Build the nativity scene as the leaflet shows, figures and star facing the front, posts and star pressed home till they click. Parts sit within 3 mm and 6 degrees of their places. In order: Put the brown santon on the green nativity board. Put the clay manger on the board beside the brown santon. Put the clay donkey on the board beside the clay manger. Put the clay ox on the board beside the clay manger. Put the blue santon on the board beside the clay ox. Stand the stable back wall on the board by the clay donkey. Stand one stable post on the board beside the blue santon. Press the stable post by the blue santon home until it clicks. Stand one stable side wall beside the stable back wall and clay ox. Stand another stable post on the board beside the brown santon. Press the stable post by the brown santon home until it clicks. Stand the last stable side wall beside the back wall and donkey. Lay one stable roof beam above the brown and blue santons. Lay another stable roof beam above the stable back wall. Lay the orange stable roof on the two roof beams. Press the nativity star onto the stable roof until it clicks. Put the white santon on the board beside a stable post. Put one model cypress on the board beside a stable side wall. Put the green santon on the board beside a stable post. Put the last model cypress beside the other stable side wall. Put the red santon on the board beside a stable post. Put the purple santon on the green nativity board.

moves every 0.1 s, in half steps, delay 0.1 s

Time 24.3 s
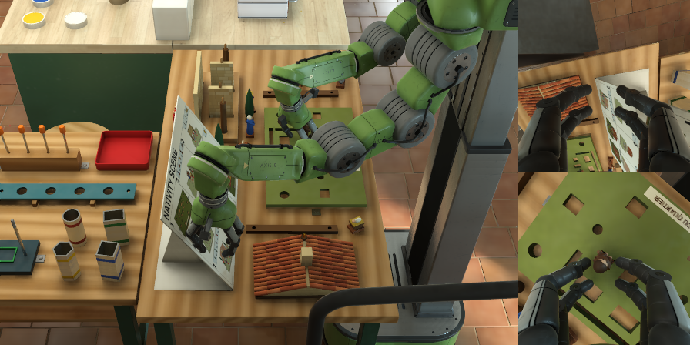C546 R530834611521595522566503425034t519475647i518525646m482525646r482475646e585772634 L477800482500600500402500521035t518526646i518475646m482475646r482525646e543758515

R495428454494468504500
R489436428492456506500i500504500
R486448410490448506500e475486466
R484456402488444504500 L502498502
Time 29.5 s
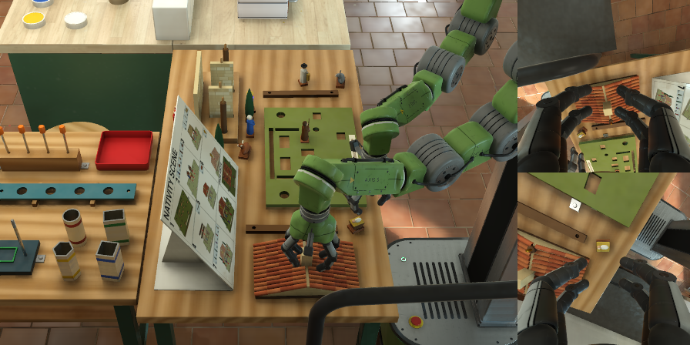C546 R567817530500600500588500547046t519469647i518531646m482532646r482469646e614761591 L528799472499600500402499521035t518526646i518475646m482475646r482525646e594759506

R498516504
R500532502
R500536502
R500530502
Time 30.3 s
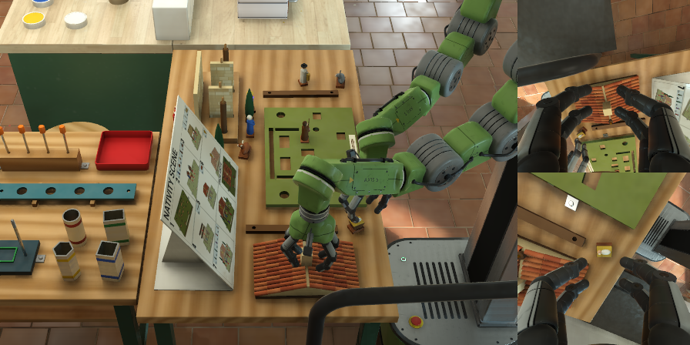C546 R566825530500600500589500546046t519469647i518531646m482532646r482469646e613765591 L528800472500600500402499521035t518526646i518475646m482475646r482525646e594759506

hold
hold
R502518500502502502500
R504538500502504502500
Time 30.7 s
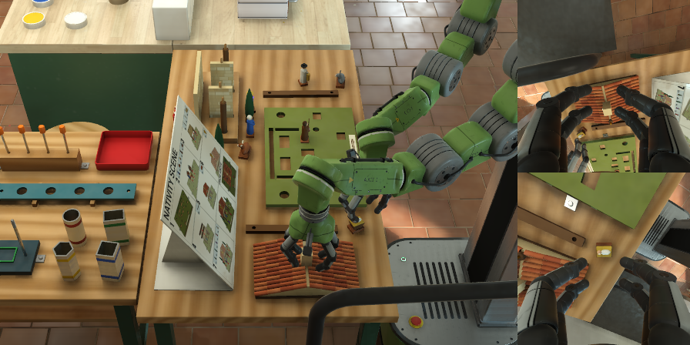C546 R566825530500600500589500546046t519469647i518531646m482532646r482469646e614765591 L528800472500600500402500521035t518526646i518475646m482475646r482525646e594759506

R504550500500504500500
R502554502
R502548504
R502536502t500503500i500498500m500498500r500502500
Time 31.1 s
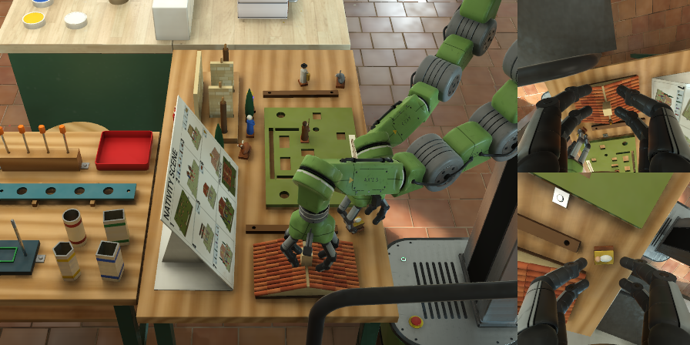C546 R566836530500600501590499544046t519469647i518531646m482532646r482469646e613768590 L528800472500600500402500521035t518526646i518475646m482475646r482525646e594759506

R502522502t500508500i500492500m500492500r500508500
R502512502t500512500i500488500m500489500r500512500
R502504502t500504500i500493500m500492500r500508500
Rt500504499i500494499m500494499r500506499
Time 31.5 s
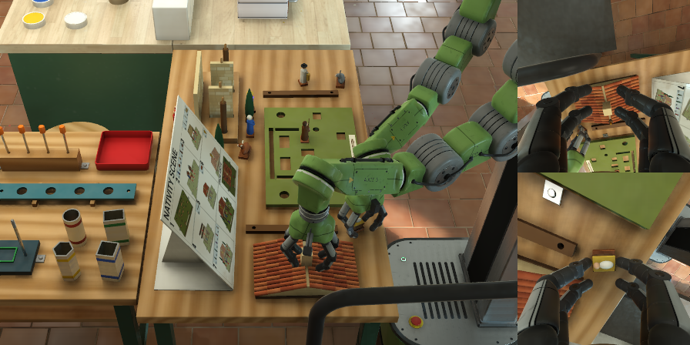C546 R566841530500600500590500544031t519477647i518524647m482524646r482477646e613770590 L528800472500600500402500521035t518526646i518475646m482475646r482525646e594759506

Rt500508497i500488496m500490497r500510497
Rt500514495i500481493m500484494r500516494
Rr500514494
Rt500515495i500480493m500489496r500511496
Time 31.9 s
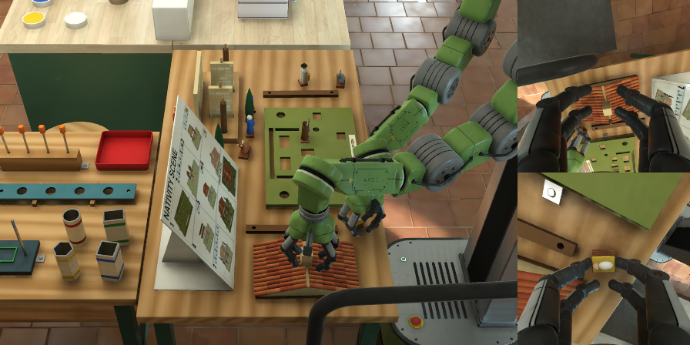C546 R566841530500600500590500544028t519478646i518522646m482511642r482489643e613770590 L528800472500600500402500521035t518526646i518475646m482475646r482525646e594759506

hold
Ri500479493
Rm500497499r500503499
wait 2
R500474508500502500500
R494450520500506500500
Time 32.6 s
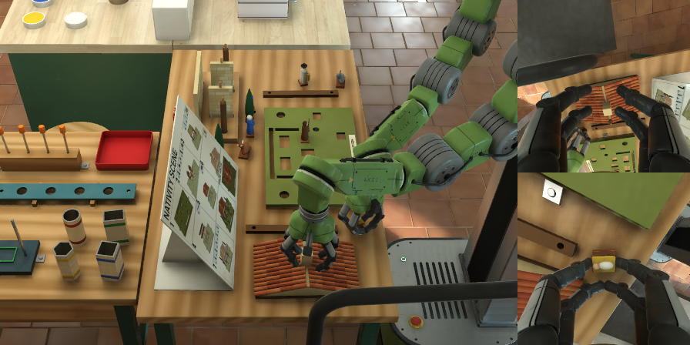C546 R566841530500600500590500544027t519479646i518522646m482507641r482494641e613770590 L528800472500600500402500521035t518526646i518475646m482475646r482525646e594759506

R481448548500512500500
R468460575500516500500
R460476591500518500500
R456486597502518500500
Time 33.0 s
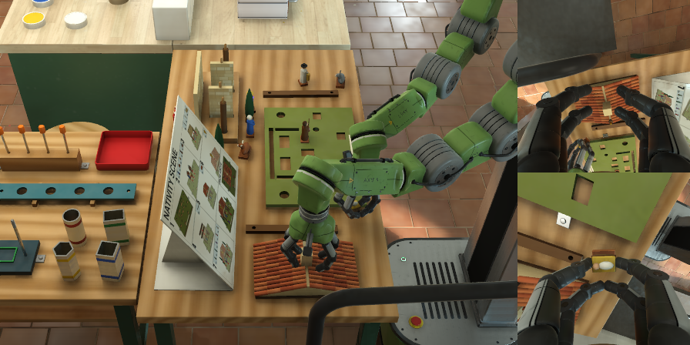C546 R562832538500600500593500537027t519479646i518522646m482507641r482494641e614770597 L528800472500600500402500521035t518526646i518475646m482475646r482525646e594759506

R456492599502518500500
R456492599502518500500
R458492599502518500500
R458490597500518500500
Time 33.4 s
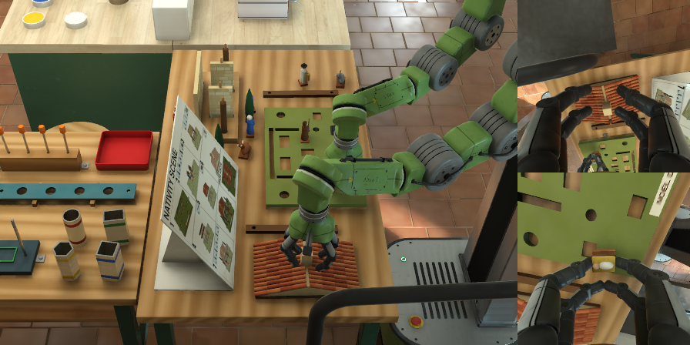C546 R552829559500600500597500524027t519479646i518522646m482507641r482494641e614771607 L527800472500600500402500521035t518526646i518475646m482475646r482525646e594759506

R458492597500518500500
R458492597502518500500e485490530
R460492589502516500500e485488526 Le498498500
R466494579502514500500
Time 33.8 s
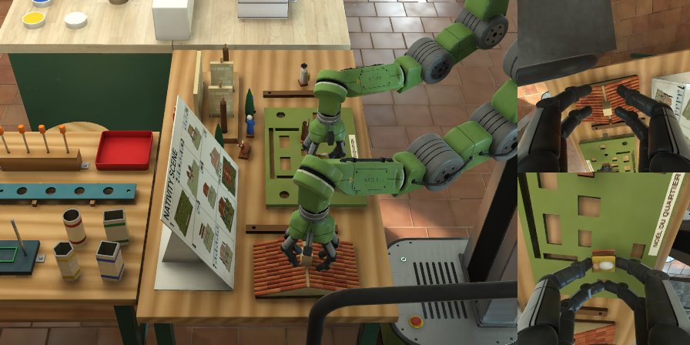C546 R543828579500600499599500511027t519479646i518522646m482507641r482494641e612771615 L528800472500600500402500521035t518526646i518475646m482475646r482525646e594759506

R473500565502512500500
R479504552500510500500
R485518538500506500500
R491524524500504502500
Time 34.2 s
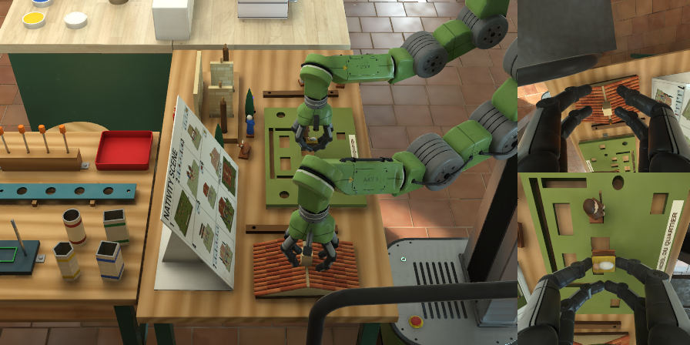C546 R537828593500600499600500502027t519479646i518522646m482507641r482494641e610770619 L528800472500600500402500521035t518526646i518475646m482475646r482525646e594759506

R498516512
R502506506502502500500
hold
hold
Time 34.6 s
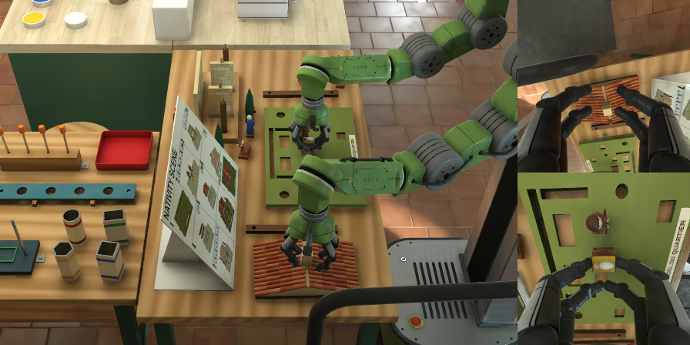C546 R536832596500600500600500500027t519479646i518522646m482507641r482494641e609772620 L528800472500600500402500521035t518526646i518475646m482475646r482525646e594759506

R502506500498500502500
R500514500496502504500
R502514502
R502512502
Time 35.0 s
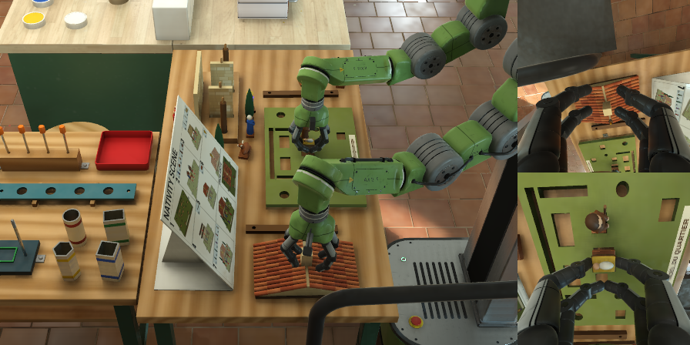C546 R535833596499600499600501500027t519479646i518522646m482507641r482494641e610772620 L528800472500600500402500521035t518526646i518475646m482475646r482525646e594759506

R502512502
R502512500
R502512500
R502510502
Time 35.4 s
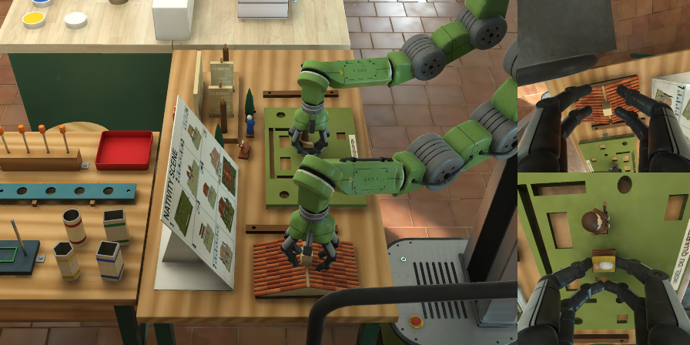C546 R535836596499600498600501499027t519479646i518522646m482507641r482494641e610774620 L528800472500600500402500521035t518526646i518475646m482475646r482525646e594759506

R502506502
hold
hold
Rt500511496i500484495r500502499
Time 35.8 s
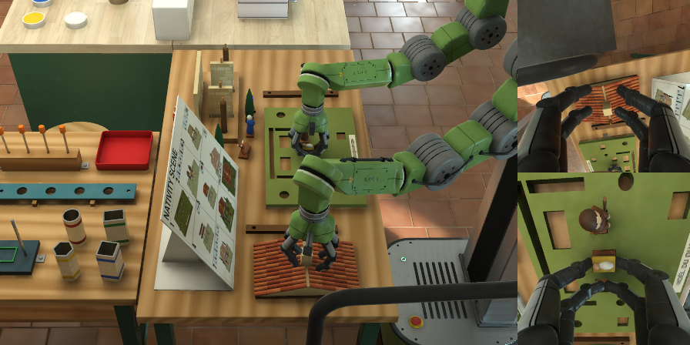C546 R535837596499600498600501499028t519479646i518522646m482507641r482494641e610774620 L528800472500600500402500521035t518526646i518475646m482475646r482525646e594759506

R502498502t500504499i500495499m500499500r500501500
Rt500499500i500501500m500501500r500499500
Rt500499500i500501500
Rt500498500i500501500m500502500r500498500
Rt500498500i500502500m500503500r500497500
Rt500494500i500506500m500509502r500491502
R502494502t500492500i500509500m500517504r500482504
R502472502t500494500i500506500m500518504r500481504
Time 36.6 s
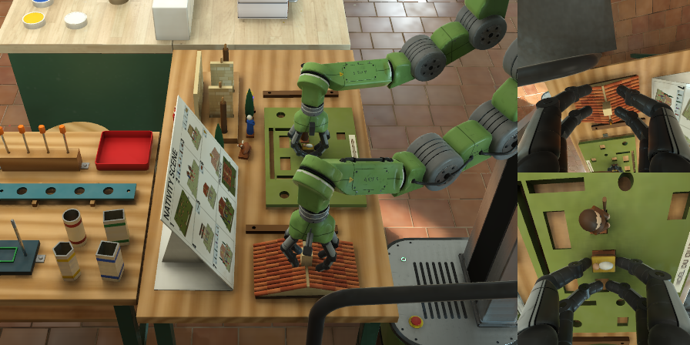C546 R535837596499600498600501499035t519475646i518526646m482511642r482490642e610774620 L528800472500600500402500521035t518526646i518475646m482475646r482525646e594759506

R504448506t500503500i500496500m500508503r500491503
R508422518496502502500i500494500m500502501
R513412536492504502500m500499501r500501501
R523428563490504504500
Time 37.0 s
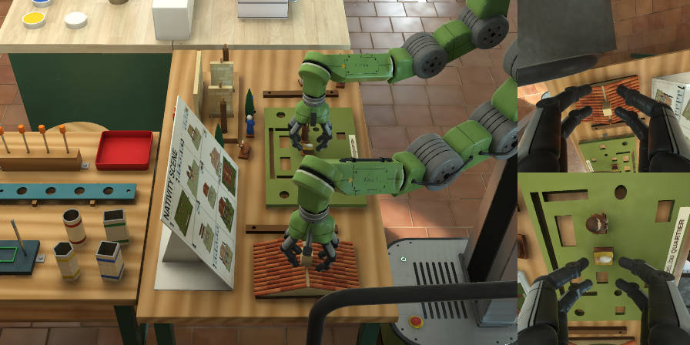C546 R536828597498600497600502499039t519473646i518528646m482525646r482475646e611772621 L527800472500600500402500521035t518526646i518475646m482475646r482525646e594759506

R532456587490504504500
R536484603490504504500
R538502607490506504500m500501500
R538512607490506504500r500499500
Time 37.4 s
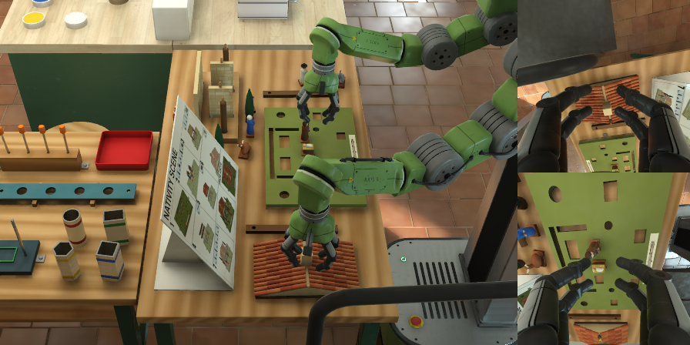C546 R542817613494599490600506495035t519474646i518526646m482525647r482475646e621771628 L528800472500600500402500521035t518526646i518475646m482475646r482525646e594759506

R538512607490506504500
R538512607492504504500
R538512605492504504500
R538512605492506506500
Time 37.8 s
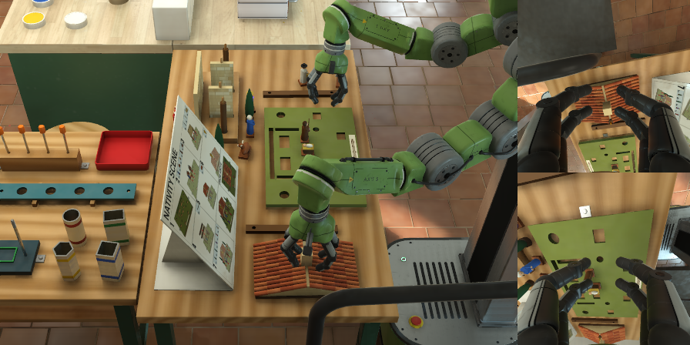C546 R549819635490598482599509491035t519474646i518526646m482526647r482474647e630773634 L528800472500600500402500521035t518526646i518475646m482475646r482525646e594759506

R538512607492506506500
R538512607492506506500
R538512605492504506500
R536510601492504506500
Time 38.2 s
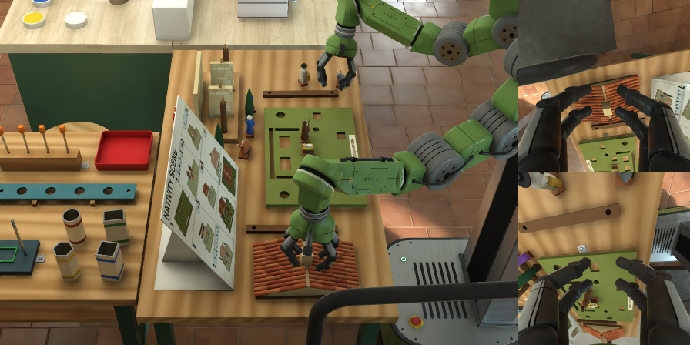C546 R557822657484596476598512486035t519474646i518526646m482526647r482474647e634774637 L528800472500600500402500521035t518526646i518475646m482475646r482525646e594759506

R534510593494506504500
R528510581494504504500
R525508567496504504500
R519504550498502502500
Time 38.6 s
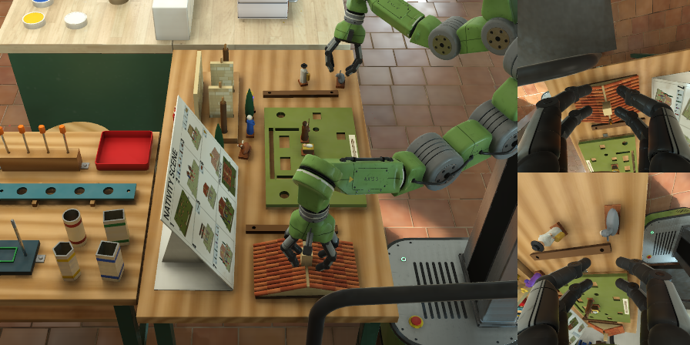C546 R564824677480593470597515482035t519474646i518526646m482526647r482474647e632773643 L528800472500600500402500521035t518526646i518475646m482475646r482525646e594759506

R515502534500502500500
R508502518500502500500
hold
R502498500
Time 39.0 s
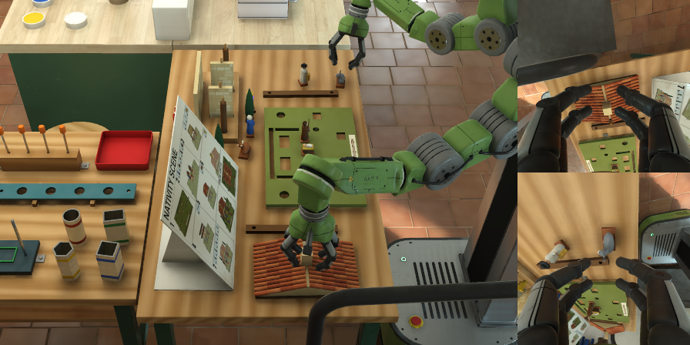C546 R567825685478592469597516480035t519474646i518526646m482526647r482474647e631773646 L528799473500600500402500521035t518526646i518475646m482475646r482525646e594759506

hold
R502502500
R502518498
R502534496
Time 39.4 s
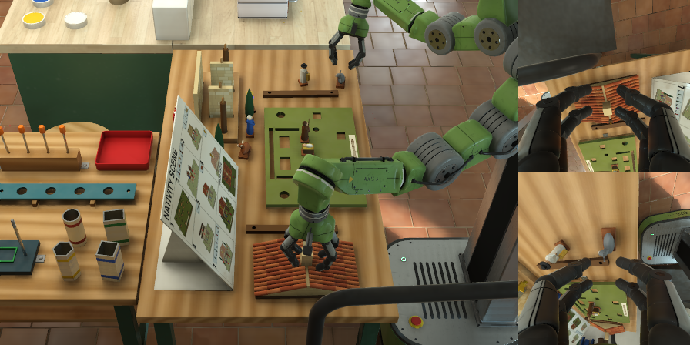C546 R567825685478593469597516480035t519474646i518526646m482526647r482474647e631773646 L528800472500600500402500521035t518526646i518475646m482475646r482525646e594759506

R504548498
R502554498
R502550500
R502538500t500502500i500498500m500497500r500503500
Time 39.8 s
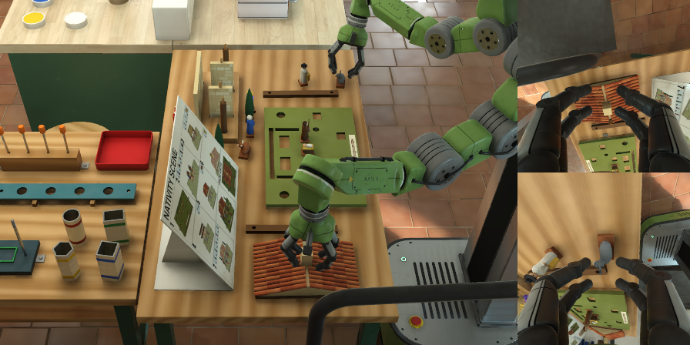C546 R567835684478593469597516480035t519474646i518526646m482526647r482474647e632776646 L528800472500600500402500521035t518526646i518475646m482475646r482525646e594759506

R504524500t500508500i500492500m500491500r500508500
R504512500t500512500i500489500m500488500r500512500
Rt500502499i500497499m500497499r500503499
R500500500t500506498i500490497m500490497r500510497
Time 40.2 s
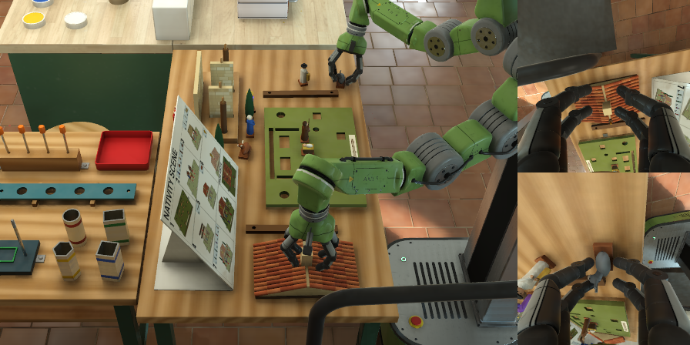C546 R567841684478593469597516480022t519481647i518520646m482519647r482480647e632778646 L528800473500600500402500521035t518526646i518475646m482475646r482525646e594759506

Rt500509496i500485494m500485494r500515494
R502500500t500514495i500480492m500481492r500519492
Rt500510497i500485495m500489496r500511496
Rt500511496i500484494
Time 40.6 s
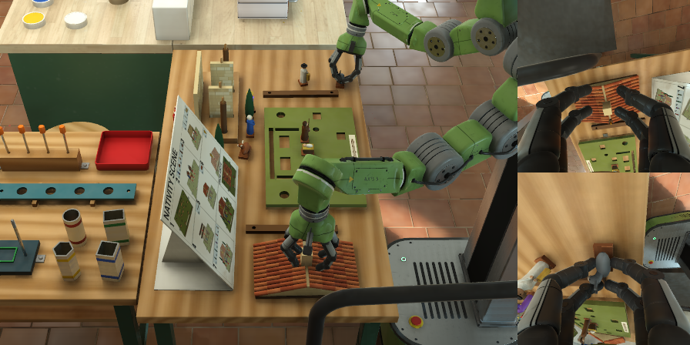C546 R567841684478593469597516480016t519484645i518516645m482506642r482494642e632778646 L528800473500600500402500521035t518526646i518475646m482475646r482525646e594759506

Rm500494498r500506498
Ri500483493
hold
R502502498t500512496m500493497r500507497
Ri500482493r500508497
Rt500513495m500492496r500508496
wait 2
R502478498
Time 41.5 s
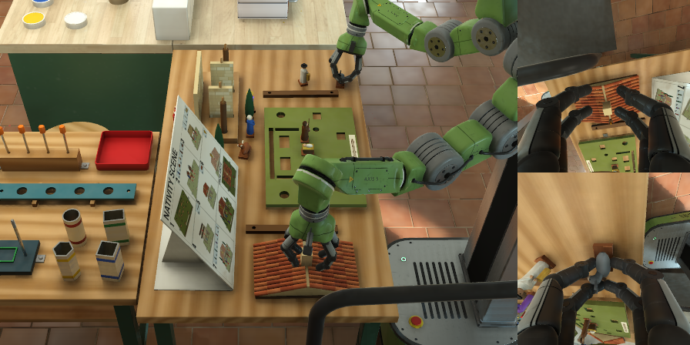C546 R567841684478593470597516480015t519484646i518516646m482506643r482494642e632778646 L528800472500600500402500521035t518526646i518475646m482475646r482525646e594759506

R502452500
R500426502
R502412500t500511495i500481491
R502406500
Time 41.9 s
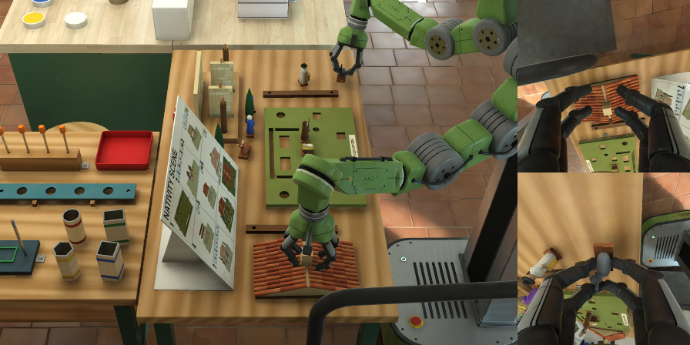C546 R567832684478593470597516480015t519485646i518516646m482506643r482494642e632776645 L527800473500600500402500521035t518526646i518475646m482475646r482525646e594759506

R502412500
R502430500
R500448500
R500472500
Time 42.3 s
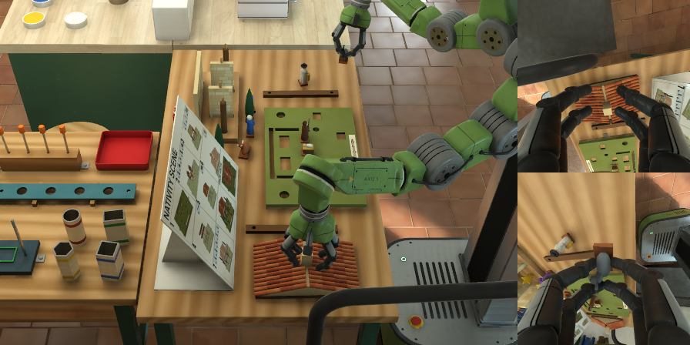C546 R567815684478593470597517480015t519485646i518516646m482506643r482494642e632769646 L528800472500600500402500521035t518526646i518475646m482475646r482525646e594759506

R502490502
hold
hold
hold
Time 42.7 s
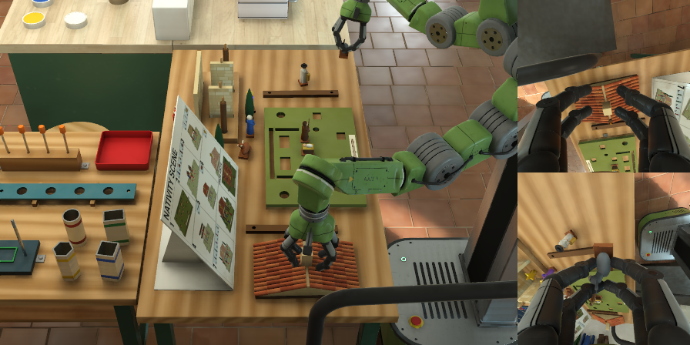C546 R567811684478593469597516480015t519485646i518516646m482506643r482494642e631767647 L528800473500600500402500521035t518526646i518475646m482475646r482525646e594759506

B506499500
B517496500
R498500500 B528493500
B538491500
